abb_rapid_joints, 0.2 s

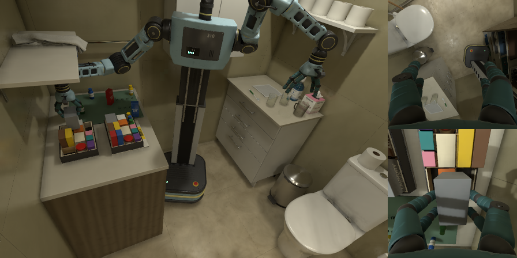R joints -5 40 42 73 33 -97 20, 288 -645 162, 0 0 -100, 46 -89 0, 52, tips 18 -33 131, 19 35 131, -19 35 131, -19 -33 131. L joints 147 -13 119 115 -141 -65 16, 326 463 461, 0 0 -100, 0 -100 0, 112, tips 19 66 131, 19 -66 131, -19 -66 131, -19 66 131. Torso joints 922. Base. Camera 1164 -81 863, -77 8 -64, 0 99 13
T_ROB_R: MoveAbsJ [-5.3,39.8,41.6,73.4,32.7,-97.0,20.0], vmax, fine, tool0;
T_ROB_R: g_MoveTo 52.1;
T_ROB_R: Set_thumb [18.5,-33.4,130.9];
T_ROB_R: Set_index [18.6,34.9,131.3];
T_ROB_R: Set_middle [-18.6,34.8,131.0];
T_ROB_R: Set_ring [-18.6,-33.4,131.1];
T_ROB_L: MoveAbsJ [147.0,-13.5,118.7,114.9,-140.8,-65.0,15.6], vmax, fine, tool0;
T_ROB_L: g_MoveTo 111.7;
T_ROB_L: Set_thumb [18.6,66.1,131.1];
T_ROB_L: Set_index [18.6,-66.1,131.0];
T_ROB_L: Set_middle [-18.6,-66.1,131.0];
T_ROB_L: Set_ring [-18.6,66.1,131.0];
Set_torso [921.7];
Set_base [0.0,0.0,0.0];

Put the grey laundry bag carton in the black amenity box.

T_ROB_R: MoveAbsJ [3.6,45.6,36.6,59.3,32.5,-93.3,16.9], vmax, fine, tool0;
T_ROB_R: g_MoveTo 37.4;
T_ROB_R: Set_thumb [18.5,-28.0,130.4];
T_ROB_R: Set_index [18.6,25.9,130.5];
T_ROB_R: Set_middle [-18.6,24.7,129.9];
T_ROB_R: Set_ring [-18.6,-23.9,130.0];
T_ROB_L: MoveAbsJ [147.0,-13.4,118.6,114.8,-140.9,-64.9,15.5], vmax, fine, tool0;
